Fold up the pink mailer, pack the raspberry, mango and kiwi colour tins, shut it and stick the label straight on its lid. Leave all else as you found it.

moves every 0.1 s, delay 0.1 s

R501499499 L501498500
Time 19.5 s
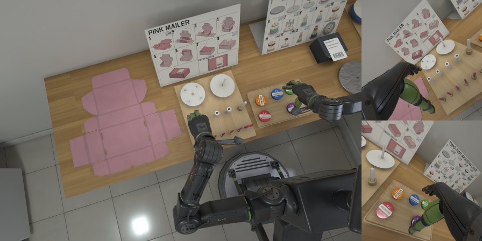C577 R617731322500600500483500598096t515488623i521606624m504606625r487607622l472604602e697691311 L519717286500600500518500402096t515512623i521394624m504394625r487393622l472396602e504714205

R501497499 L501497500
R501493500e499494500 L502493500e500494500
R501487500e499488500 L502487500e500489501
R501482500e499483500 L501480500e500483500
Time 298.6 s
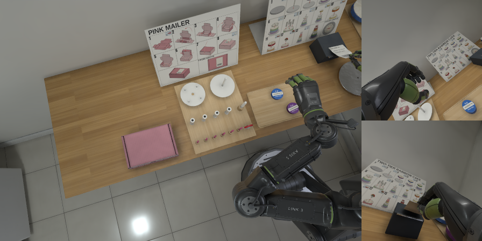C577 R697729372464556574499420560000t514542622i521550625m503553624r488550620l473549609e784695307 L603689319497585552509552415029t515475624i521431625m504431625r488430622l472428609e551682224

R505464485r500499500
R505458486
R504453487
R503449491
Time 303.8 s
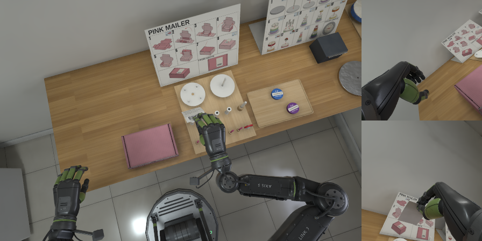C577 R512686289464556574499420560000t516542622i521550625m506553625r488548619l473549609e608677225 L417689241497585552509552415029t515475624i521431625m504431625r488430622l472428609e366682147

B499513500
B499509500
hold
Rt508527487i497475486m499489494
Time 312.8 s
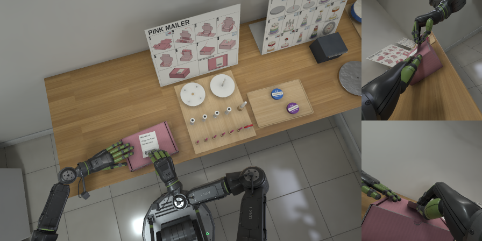C577 R468741263453556568489420559000t516540623i521549625m504551624r488548619l473549609e562713235 L425760258534592519418539458031t555396575i527355595m504345600r482354596l460377585e377711170

R499498500500511500500e480509500 Lm500506506l500501501
R499495501500509500500 Li500504504l500503503
R499490503500505500500m500496498r501494496 Li500504505m500506506r499504504l500501500
R499487505 Lm500506506r499504504l499500499
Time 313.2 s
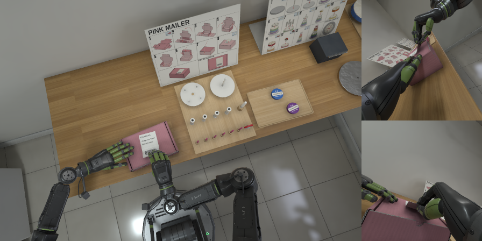C577 R467740263463556574498420560000t515540623i521548625m504552625r488547619l473549609e557716235 L425760258534592519418539458030t555396575i527357596m504346601r482355596l460378587e377711170

R499485505m500494497r500503502 Lm500506507r499504504l499499498
R499484505 Lr499505505l499499497
R499484505 Li499503503l500499497
R499484505 Lr499505505l500499497
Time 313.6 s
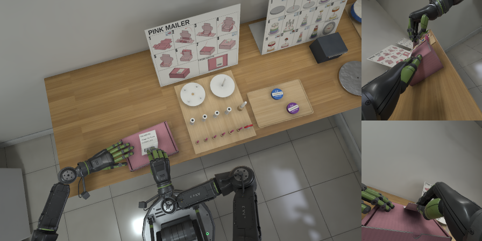C577 R466733266464556574498420560000t515540623i521548625m503553625r488548619l473549609e557713237 L425760259534592519418539458029t555396575i527357597m504346602r482356597l460379587e377711170

R499485505500501500500e498491505 Ll500499496
R499485505e498490506 Lr500505506l499498495
R498484505
R499483505500499500500 Lm500506507r500505506l500499500
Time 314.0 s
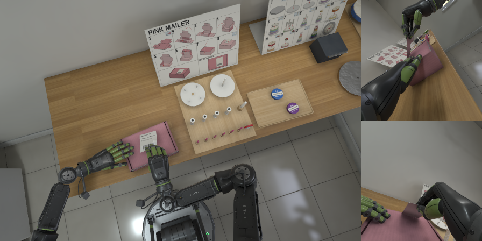C577 R466727268464556574499420560000t515540623i521548625m503553625r488548619l473549609e556709239 L425760259534592519418539458030t555396575i526357597m504346601r482355597l460377584e377711170

R499481506 Li500502503r499504505l500499501
R499483505500499501500 Ll501501502
R500489502
R501495500501499500500 Li500502502r499503503
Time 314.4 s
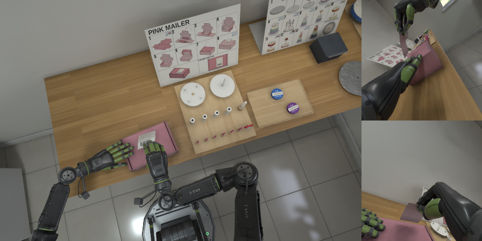C577 R465720270463556574499420560000t515540623i521548625m503553625r488548619l473549609e557706240 L425760258534592519418539458030t555396575i527356597m504346601r482355597l460377585e377711170

hold
hold
Li500503503m500507507r500505505
hold
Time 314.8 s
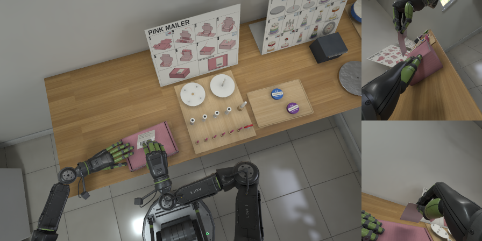C577 R465719270463556574498420560000t515540623i521548625m503553625r488548619l473549609e557706240 L425760258534592519418539458030t555396575i527356596m504345601r482354597l461377585e377711170

R501500500
Li500503503m500507507r500505505
R501500500
Rm501493496
Lm500507508r500505506
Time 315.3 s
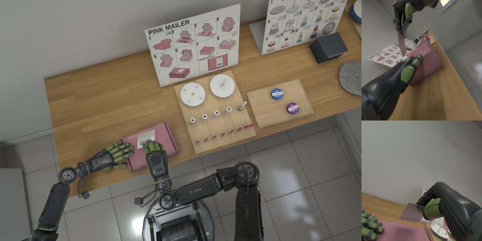C577 R465719271463556574498420560000t515540623i521548625m503553625r488548619l473549609e557706240 L425760259534592519418539458030t555396575i527357597m504346601r482355597l460377585e377711170

Li500503504
R500503500499498501500
R499511500498495503500e507500498 Li500503503
R500517499498495504500e508503497
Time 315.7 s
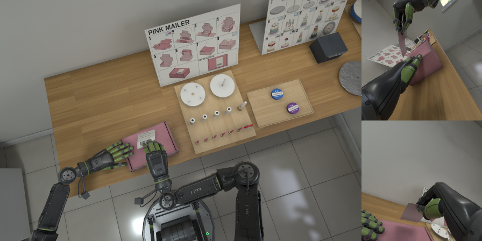C577 R464721271460556573498420560000t515540623i521548625m503553625r488548619l473549609e559706240 L425760259534592519418539458030t555396575i527357597m504346602r482355598l461377585e377711170

R502517497499496503500e506506496 Lm499508508
R502516494e504507496
R503515492499499501500 Li500503504
R503514492
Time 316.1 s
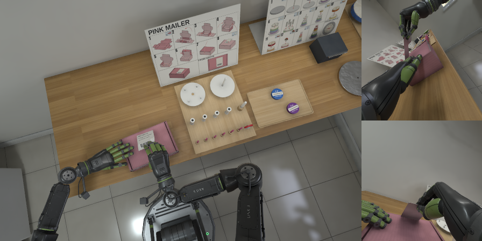C577 R465729269455556570497421561000t515540623i521548625m503553625r488548619l473549609e561709238 L425760259534592519418539458029t555396575i527357597m504347602r482355598l461377585e377711170

R504514493 Li499502503r499505505
R503510494
R502504497 Li500502502
Li500501502r500504504
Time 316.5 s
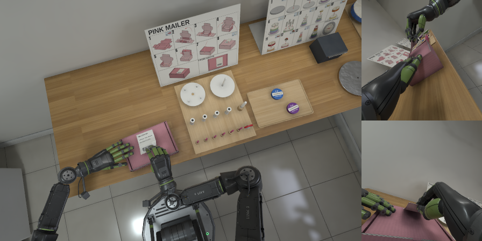C577 R466734266454556569498421562000t515540623i521548625m503553625r488548619l473549609e561712236 L425760258535592519418539458029t555396575i526357598m504347602r482356598l461377585e377711170

Lm500507507
Li500501501
R501502499500499500500 L500507498m500508508
R503505498500498500500
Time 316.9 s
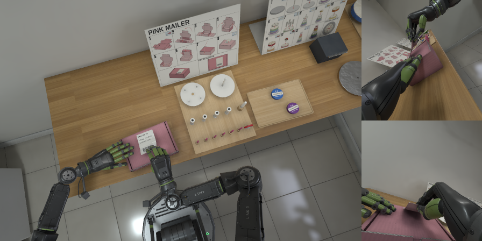C577 R466734266454556569498422562000t515540623i521548625m503553625r488548619l473549609e561712236 L425760259535592519418539458030t555396575i527356597m504346601r482355597l461377585e377711170

R505509497500498500500 Li500502502
R504510496
R502511496e499503499 Li500503502
R501511496e498503499
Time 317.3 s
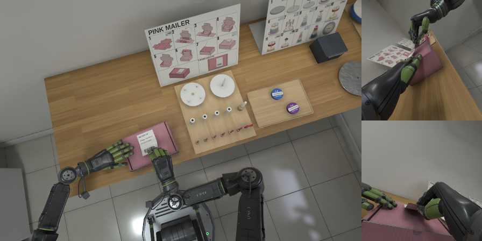C577 R467738265453556568496422562000t515540623i521548625m503553625r488548619l473549609e563713235 L425760259535592519418539458030t555396575i527357597m504346601r482355597l461377585e377711170

R501508497 L500502498
R502505498500500500500 L500493498i500501502r500504505
L501486501497499503500i500500501m500508508r500504505
Rm501493497r500496498 L502482505r500502503
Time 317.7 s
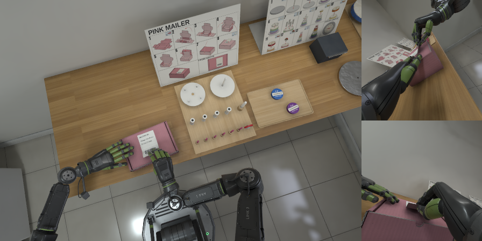C577 R467741264452555568496421561000t515540623i521548625m503553624r488551620l473549609e563714235 L425758258533593518418537457027t555396575i527358598m504350605r482358601l461377585e376709170

L504482509i500499499m500502502r500498497
L508484514500500501500m500495495r500497496
L508489513m500493493r500497496
L504494506m500494494
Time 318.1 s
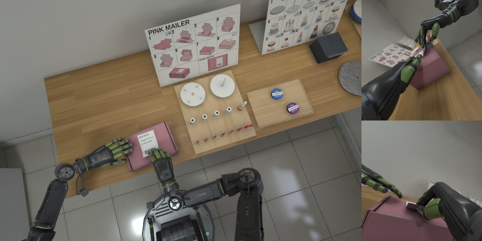C577 R467741264452555568496421561000t515540623i521548625m504552625r487550620l473549609e563714235 L427751263532593517418536456027t555396575i527357597m504351606r482357599l461377585e378707175

hold
R501501500r501495498
hold
R502501500 L512500505
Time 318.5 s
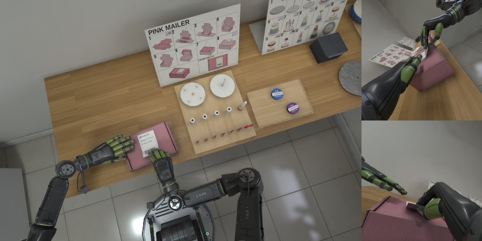C577 R467741264452555568496421561000t515540623i521548625m504552625r487550620l473549609e563714235 L428751264532593517418536456029t555396575i527357597m504347602r482356598l461377585e378707175

R503501501500498500500 L532503514e515502520
R504501501 L539506517e519503523
R504501502499498500500 L530509514
R503500501499498500500r501494497 L518512507
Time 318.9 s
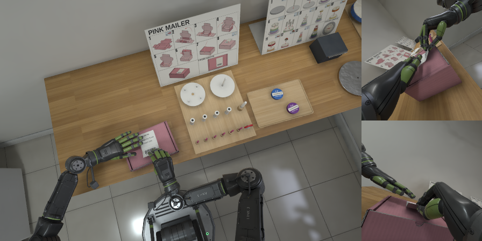C577 R468741264451555567494421561000t515540623i521548625m504552625r487550620l473549609e564713235 L439753270532593516417536456029t555396575i527357597m504347602r482356598l461377585e384708183

R502500500 L508515502
L503516500
L502516500
L502514499
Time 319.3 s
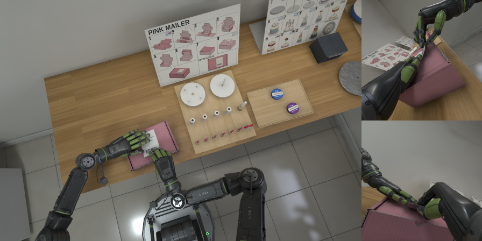C577 R468741264450556566493421561000t515540623i521548625m504552624r487550620l473549609e565713235 L443759272532593517418536456030t555396575i527356596m505345600r482355597l461377585e388712184

hold
hold
Rm501496498 Li500503504m499504505
Lr501503504
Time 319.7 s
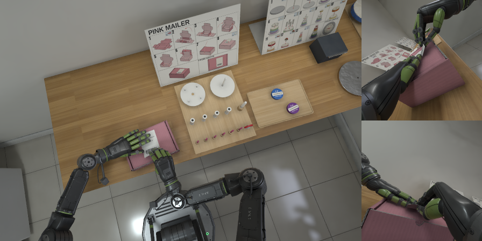C577 R468741264450556566493421561000t515539623i521548625m504551624r487550620l473549609e565713235 L443760272534592519419539457031t555395573i527355594m505344598r482353595l461377585e389713184

R501499500t503515495i498487494m500498499r501497498 Li500504505m499505506
R501498501t499500500i500499500m499500500r500499500 Lt500501502m499506507r501504505
R501497501t500498500i499502500m499502500r500502500l500502500
R500497502t500497499i498505500m500505500r500504500l499505500 Li499504504m499506507r501504505
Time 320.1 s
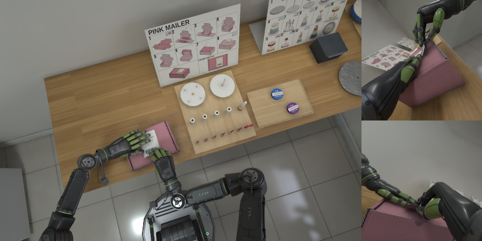C577 R468741265450556566493421561000t515538624i523548625m504552624r487550620l473549609e565713235 L443760272535592519419539457031t555396574i527355595m505345599r482354596l461377585e389713184

R500496502t500501500i500501500m500501500r500501500l500501500 Lt501502502i499504504m499507507r501504505
R501496502t500500499i500504500m500502500r500502500l500502500 Li499504505m499507508
R501496502t500491500i501518499m500510500r500509500l500512500 Li499504505
R501497502t500489500i500522499m500511501r500512501 Lt501501501m499507508r500503503
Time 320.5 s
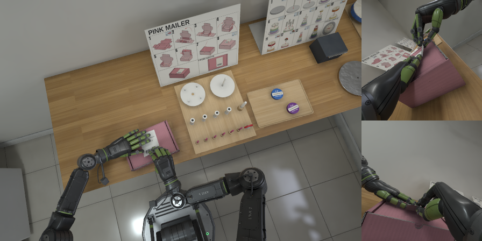C577 R468740265450556566494421562001t515535624i521547625m504554624r487553620l473551609e565712235 L443760272535592519419540457031t555396574i527356596m505345600r482354597l461377585e389713184

R501497501t500489500i500516500m500509501r500511501l500514500 Lt500500501
R501497501t500490501i499508501m500505501r500508501l500509500 Lr500504504
R501497499t500491500i500503501m500505500r500506501l500508500 Lt501501501r501505505
R503497494t500493500 Li499504505m499508508
